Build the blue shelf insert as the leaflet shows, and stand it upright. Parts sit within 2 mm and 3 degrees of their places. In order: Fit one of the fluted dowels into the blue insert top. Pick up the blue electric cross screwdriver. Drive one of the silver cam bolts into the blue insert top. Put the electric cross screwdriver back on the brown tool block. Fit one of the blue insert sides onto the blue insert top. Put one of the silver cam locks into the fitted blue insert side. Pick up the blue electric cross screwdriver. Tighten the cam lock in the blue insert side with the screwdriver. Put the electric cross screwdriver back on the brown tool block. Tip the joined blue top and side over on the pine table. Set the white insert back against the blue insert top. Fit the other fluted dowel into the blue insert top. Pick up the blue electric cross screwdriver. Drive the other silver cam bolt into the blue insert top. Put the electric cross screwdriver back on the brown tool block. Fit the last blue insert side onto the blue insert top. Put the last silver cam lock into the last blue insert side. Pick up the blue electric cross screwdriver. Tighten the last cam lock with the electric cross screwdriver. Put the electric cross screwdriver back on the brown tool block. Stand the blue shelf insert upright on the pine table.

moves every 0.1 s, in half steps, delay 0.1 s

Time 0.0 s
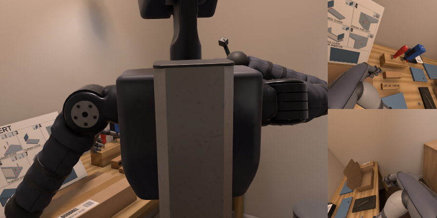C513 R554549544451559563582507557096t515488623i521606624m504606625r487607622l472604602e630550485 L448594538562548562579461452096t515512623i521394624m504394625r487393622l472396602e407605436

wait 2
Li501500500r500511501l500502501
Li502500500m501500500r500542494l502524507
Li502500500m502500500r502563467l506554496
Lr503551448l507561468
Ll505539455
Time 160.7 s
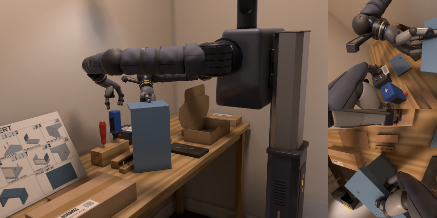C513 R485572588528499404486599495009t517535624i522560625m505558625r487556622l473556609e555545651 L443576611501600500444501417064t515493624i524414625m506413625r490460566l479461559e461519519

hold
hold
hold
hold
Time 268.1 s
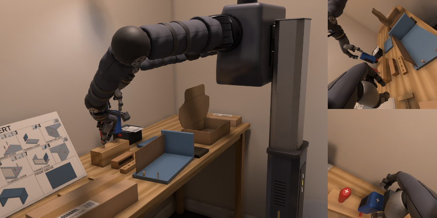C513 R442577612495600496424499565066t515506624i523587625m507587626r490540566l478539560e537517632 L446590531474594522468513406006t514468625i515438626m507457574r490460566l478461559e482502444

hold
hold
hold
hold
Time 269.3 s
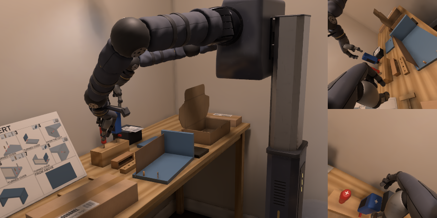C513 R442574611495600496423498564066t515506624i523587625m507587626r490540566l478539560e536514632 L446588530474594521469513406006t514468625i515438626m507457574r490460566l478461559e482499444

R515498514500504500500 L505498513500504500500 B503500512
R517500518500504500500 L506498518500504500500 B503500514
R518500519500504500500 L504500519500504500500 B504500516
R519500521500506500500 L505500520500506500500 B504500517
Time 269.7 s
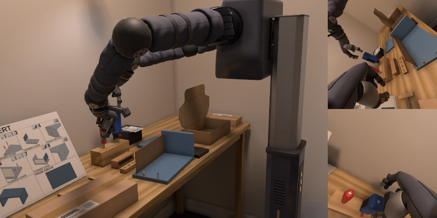C513 R441574609495600496423498563066t515506624i523587625m507587626r490540566l478539560e533514634 L446587529474594521470513406006t514468625i515438626m507457574r490460566l478461559e483499442

R520500523500506500500 L506500522500506500500 B505500518
R523500528500506500500 L506500526500506500500 B505500519
R527500531500506500500e514494529 L508500530500506500500 B505500520
R528500532500508500500 L507498533500508500500 B505500521
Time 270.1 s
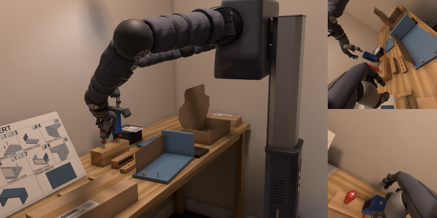C513 R440574607495600496422498562066t515506624i523587625m507587626r490540566l478539560e530515638 L446588527474594521471513405006t514468625i515438626m507457574r490460566l478461559e484500440

R529498534500508500500 L507498533500508500500 B505500522
R530500536499508498500 L506498534500508500500 B505500523
R530500536499508498500 L506500534500508500500 B506500523
R531500537500508500500 L507500535500508500500e476500526 B506500524
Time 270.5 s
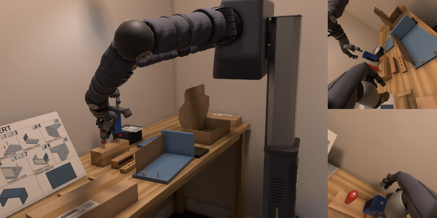C513 R440574606495600496421498562066t515506624i523587625m507587626r490540566l478539560e526514642 L446588526474594521472513405006t514468625i515438626m507457574r490460566l478461559e484501439

R533500541502508499500 L508500537500510500500e476498526 B506500524
R533500541502510499500 L509498539500510500500 B506500524
R533498541500510500500 L509498539500508500500 B506500524
R533500541500510500500e526494536 L507500540500508500500 B506500525
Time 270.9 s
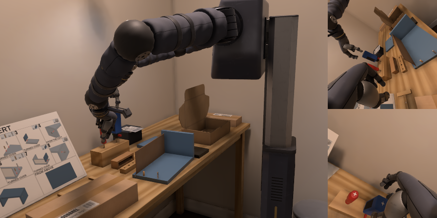C513 R440574606495600497421498561066t515506624i523587625m507587626r490540566l478539560e521514647 L446587526474594520472513405006t514468625i515438626m507457574r490460566l478461559e484501438

R533500541500508500500 L506500538500510500500 B506500524
R533500541499508498500 L506500538500510500500 B506500524
R534500543499510498500 L507500540500510500500 B506500523
R533500541500510500500 L507500540500508500500e477498525 B506500523
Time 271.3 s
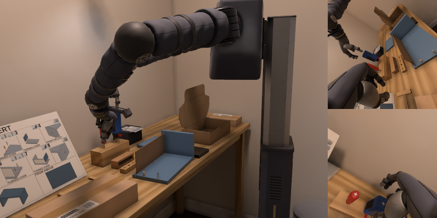C513 R440574605495600496421498561066t515506624i523587625m507587626r490540566l478539560e516514651 L446588525474594520472513405006t514468625i515438626m507457574r490460566l478461559e484502437

R530500540500510500500 L506500538500508500500e477496525 B505500522
R529500538500508500500 L505498536500510500500e479500524 B505500521
R529500538500508500500 L507500535500510500500e479500524 B505500520
R528500537502508499500 L507500535500508500500 B505500519
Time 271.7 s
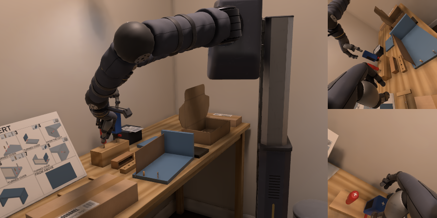C513 R440574605495600496421498561066t515506624i523587625m507587626r490540566l478539560e513513654 L446588526474594520472513405006t514468625i515438626m507457574r490460566l478461559e484502437

R527500535501508497500 L504500535500508500500 B504500518
R526500533499508498500 L505498532500508500500 B504500516
R524500530500508500500 L504498527500506500500 B504500515
R522498529500506500500e519492521 L503498526501506502500 B503500513
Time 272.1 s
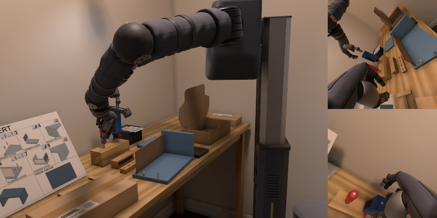C513 R440574606495600496421499562066t515506624i523587625m507587626r490540566l478539560e510513657 L446588526474594520471513405006t514468625i515438626m507457574r490460566l478461559e484502437

R518500527500506500500e517488520 L502500524501506502500 B503500512
R516500523e514492515 L502500524500506500500 B503500510
R515500521500504500500e515500514 L500500521 B502500508
R513500518500504500500 L501500518500504500500 B501500506
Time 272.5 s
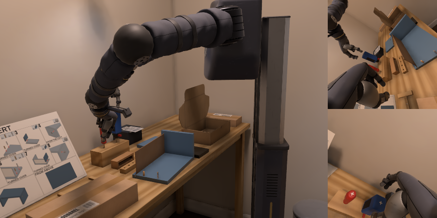C513 R440574607495600496422498562066t515506624i523587625m507587626r490540566l478539560e508512659 L446587527474594521471513405006t514468625i515438626m507457574r490460566l478461559e483503438

R512500516500504500500 L502500515 B501500505
R509498511 L502498511500502500500
R505498509500502500500 L500500507500502500500 B500500501
R504500507 L500500507
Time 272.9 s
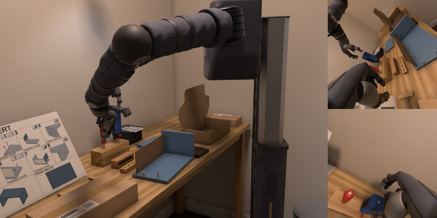C513 R441574609495600496422498563066t515506624i523587625m507587626r490540566l478539560e509512661 L446587529474594521470513405006t514468625i515438626m507457574r490460566l478461559e483503439

R503500505500502500500
R503500505 L500498504500502500500
hold
hold
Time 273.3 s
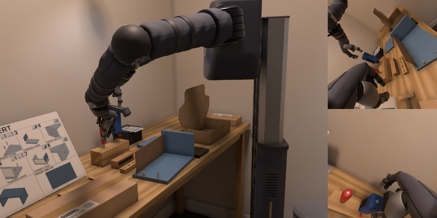C513 R442574610495600496423498564066t515506624i523587625m507587626r490540566l478539560e510512662 L446587530474594521469513406006t514468625i515438626m507457574r490460566l478461559e482503440

hold
Rt500498501i500503500
Rt500488500i500514497m499508498r500500506l501500501
Rt500473495i499529491m499520495r498510529l501500515
Rt498467487i498531487m498530490r496543547l497521540
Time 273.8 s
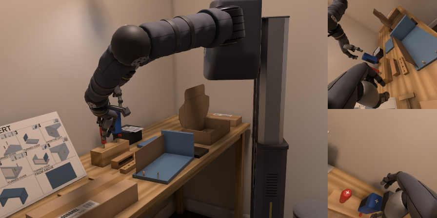C513 R442574610495600496423498564079t515499625i523596624m506592625r490539570l479539561e510512662 L446587530474594521469513406006t514468625i515438626m507457574r490460566l478461559e482503440

Rt500471484i498527486m498534485r495580535l490560539
Rt499483487i499516489r497579509l490583508
Rt502493493m499513492r502544494l492562487
Rt501497496r502516492l499527484
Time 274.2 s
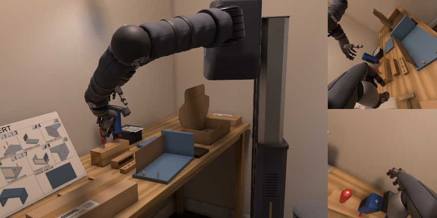C513 R442574610495600496423498564096t514466609i521628608m504628610r485620611l469609598e510512662 L446587530474594521469513406006t514468625i515438626m507457574r490460566l478461559e482503440

Rr502507496l501508491
R511502515502486499500t500507507i500492507m500491508r500499503l503498502
R528506539504460495500t500510509i500496504m500497503r500497503l502499501
R540510557505442493500t500510507i499494503m500497501r500495504l501498503
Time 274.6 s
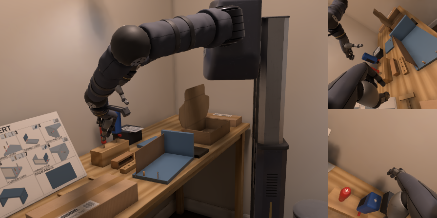C513 R444575612496600497418498558096t515467610i521626610m504626612r487627608l470621588e511511663 L446588530474594521469513406006t514468625i515438626m507457574r490460566l478461559e482503440

R545510562505440493500t500501501i500496504m500494504r500495504l501497503
R541510555506444494500t500499499i500497503m500495504l501496504
R536510546504448495500i500498503m500496504r500496504l501496504
R531510537504450495500t500501501i500496503m500497503r500497502e560476527
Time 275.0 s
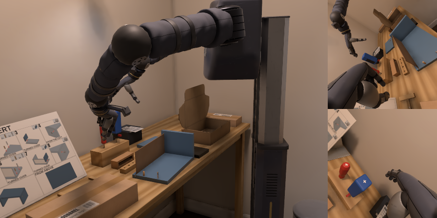C513 R453577625502600501402501518096t515472614i521621614m504621616r488621613l472616594e529506675 L446587531474594521469512406006t514468625i515438626m507457574r490460566l478461559e482503440

R530512531505452497500e549476520
R529514525505454497500t500502501m500498501
R526514522503458498500t500503501m500499500
R523514516503460498500t500511505i500493503m500496501
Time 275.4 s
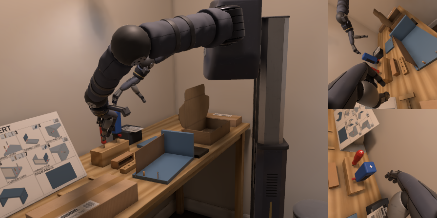C513 R459580631503600505402504483096t515474615i521618617m504618618r488619614l472615594e540502680 L446587530474594521469513406006t514468625i515438626m507457574r490460566l478461559e482503440

R521514513503462498500t500501501i500500499m500500499
R519514509503464498500i500501499m500501500
R519514509503466498500i500504498
R517512509503466501500
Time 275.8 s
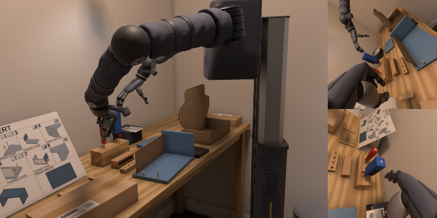C513 R464583634503600509410506456096t515477617i521617617m504618618r488619614l472615594e545500681 L446587530474594521469513406006t514468625i515438626m507457574r490460566l478461559e482503440

R517512506503466501500
R516514504502468499500
R517514502502468499500
R517514502503468501500
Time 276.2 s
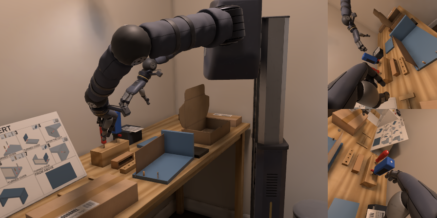C513 R467586636500599510423507436096t515476616i521618617m504619618r488619614l472615594e546500682 L446587530474594521469513406006t514468625i515438626m507457574r490460566l478461559e482503440

R517516502503466501500
R517516502502464499500
R518516499502464499500
R518518499503462501500e489504497
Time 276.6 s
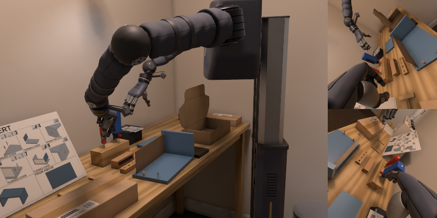C513 R471589636497599512442508419096t515476616i521618617m504619618r488619614l472615594e546500682 L446587530474594521469513406006t514468625i515438626m507457574r490460566l478461559e482503440

R519522501503460501500e489504497
R520522502502458499500e489506497
R524524502502454499500
R523524503502450499500
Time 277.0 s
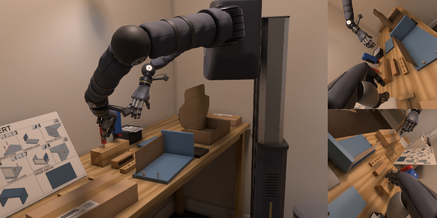C513 R475594636494599512469509405096t515476616i521618617m504619618r488619614l472615594e544502681 L446587530474594521469513406006t514468625i515438626m507457574r490460566l478461559e482503440

R524528505502448499500
R524532509502446499500
R526536513501442497500
R524540518498440497500
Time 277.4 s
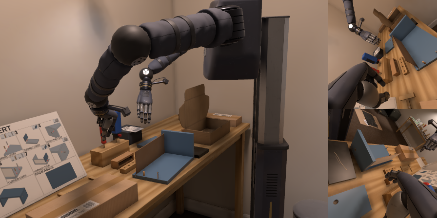C513 R480600637491599510508511401096t515476616i521618617m504619618r488619614l472615594e541505680 L446587530474594521469513406006t514468625i515438626m507457574r490460566l478461559e482503440

R523544524495438496500e462524483
R522546529494438494500e456522480
R520548535496438493500
R518552538496438493500
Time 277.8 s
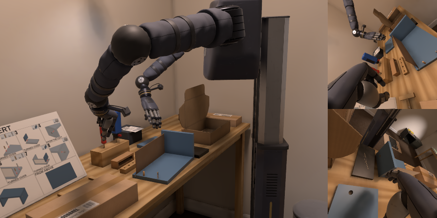C513 R485610642492600502552506415096t515476616i521618617m504619618r488619614l472615594e533510676 L446587530474594521469513406006t514468625i515438626m507457574r490460566l478461559e482503440

R518554543493438492500
R515542533494450494500
R507520517498476497500
R502504503502494499500
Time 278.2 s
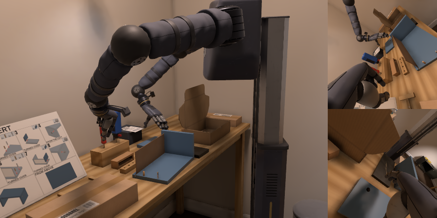C513 R489619650497600495581500441096t515476616i521618617m504619618r488619614l472615594e525518670 L446587530474594521469513406006t514468625i515438626m507457574r490460566l478461559e482503440

hold
hold
hold
hold
R498500501
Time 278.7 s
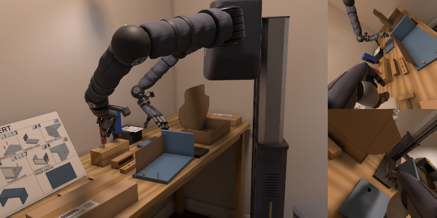C513 R489620650497600496581500442096t515476616i521618617m504619618r488619614l472615594e524518670 L446587530474594521469513406006t514468625i515438626m507457574r490460566l478461559e482503440

hold
hold
hold
R500532500
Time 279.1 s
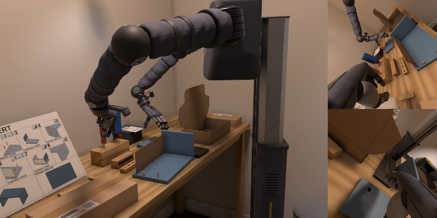C513 R489620650497600496581500442096t515476616i521618617m504619618r488619614l472615594e524518670 L446587530474594521469513406006t514468625i515438626m507457574r490460566l478461559e482503440

R500562500
R503576501498498501500e475548466
R499588505t499503501
R494594510t498506503
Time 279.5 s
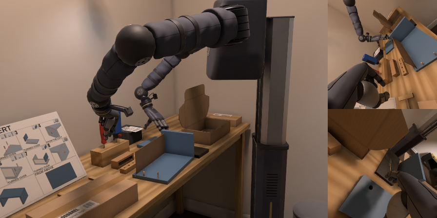C513 R490624650487599502579512439096t512472614i521618617m504619618r488619614l472615594e525520669 L448586528473594522468513406006t514468625i515438626m507457574r490460566l478461559e482503440

R485514497490496492500t509500500i500502499m500502498r500502498l500502498
R486516508495498496500
R486516492t520493499r500502499
hold
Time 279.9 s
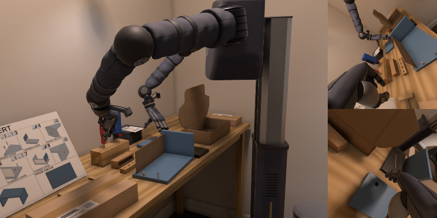C513 R488625652479598506577520440096t513476616i521620616m504620617r488620613l472616593e529517673 L447587530474594521469513406006t514468625i515438626m507457574r490460566l478461559e482504440

Rt501498499
R511506491495500487500t499504503i500491505m500493505r500493505l500493506
R515538486487496478500t498512507i500487508m500488508r500487508l500489509 L507498496
R512566484483494471500i500488508m500488508r500487508l500489508
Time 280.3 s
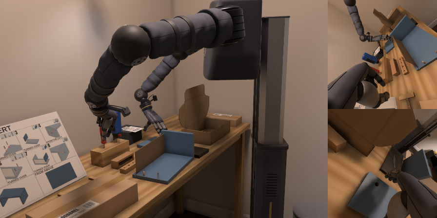C513 R489628652490599502579509440096t516476617i521615618m504617619r488617616l472612597e525520670 L447587530474594521469513406006t514468625i515438626m507457574r490460566l478461559e482503440

R503554489487496478500i500488505m500487504r500487504l500492505
R500522496t500502502i500494503m500494502r500494501
Rt500492495i500498501m500500501r500499500
Rt499518505i500494502m500500501r500498501l500498501
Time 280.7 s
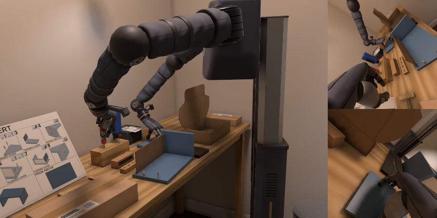C513 R490636649503600493581494442096t515480620i521606624m504605625r488605621l472602603e518532659 L446588530474594521469513406006t514468625i515438626m507457574r490460566l478461559e482503440

Rt500538507i499487503m500493500r500495501
R499502505t501535508i499489503m500493500r500496501 L498500501
Rt501526506i500489503m500495500
Rt501524504i500486504m500492501r500493502
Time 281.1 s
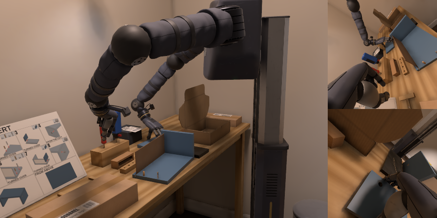C513 R490636649502600493581494442096t515486622i521608623m504607625r487606621l472601604e518532659 L446587530474594521469513406006t514468625i515438626m507457574r490460566l478461559e482503440

R502502503500500500500m500491501 L500500500
Rt499525504i500485504
Rt499527504i500484504
hold
Rt498529504i500483505m500490501r501493502
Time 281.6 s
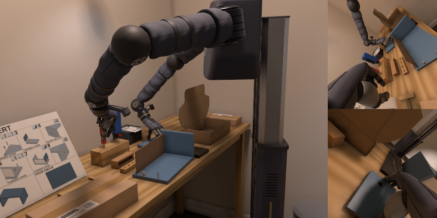C513 R490636649502600493581494442096t516486622i521608623m504607625r487606621l472600604e518532659 L446587530474594521469513406006t514468625i515438626m507457574r490460566l478461559e482503440

R502500503t498529504i500481505m501489501
R502496503t498530504m501488501
R502490503t498531504i500480505
R502482503t497532504i500480505m500488501
R503472501e504472519
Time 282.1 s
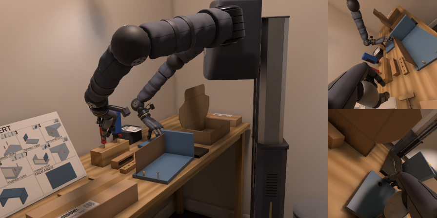C513 R491635649502600493581494442096t516486622i521608623m504607625r488606622l472600604e519531660 L446588530474594521469513406006t514468625i515438626m507457574r490460566l478461559e482503440

R502462496
R505462497 L502500499
R505468497
R502480499
